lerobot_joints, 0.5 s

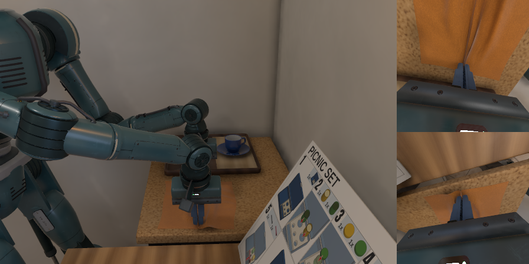R joints 76 13 -103 58 -80 60 -60, 544 -32 18, -3 25 -97, -98 -20 -2, 2. L joints 28 -2 -9 82 2 -109 111, 503 165 18, 3 0 -100, -98 -19 -3, 3. Torso joints 430. Camera 719 -799 549, -20 91 -36, 98 21 -2
{"right_j1.pos": 76.2, "right_j2.pos": 12.7, "right_j3.pos": -103.5, "right_j4.pos": 58.2, "right_j5.pos": -80.3, "right_j6.pos": 60.0, "right_j7.pos": -59.7, "right_grip.pos": 2, "left_j1.pos": 28.0, "left_j2.pos": -2.4, "left_j3.pos": -9.1, "left_j4.pos": 82.2, "left_j5.pos": 1.8, "left_j6.pos": -108.7, "left_j7.pos": 110.6, "left_grip.pos": 2, "t1.pos": 430.3}

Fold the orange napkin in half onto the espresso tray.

{"right_j1.pos": 89.2, "right_j2.pos": 23.6, "right_j3.pos": -108.0, "right_j4.pos": 89.2, "right_j5.pos": -99.6, "right_j6.pos": 46.6, "right_j7.pos": -31.8, "right_grip.pos": 5, "left_j1.pos": 23.4, "left_j2.pos": 1.2, "left_j3.pos": -12.1, "left_j4.pos": 109.3, "left_j5.pos": -2.2, "left_j6.pos": -112.7, "left_j7.pos": 111.8, "left_grip.pos": 4, "t1.pos": 431.1}
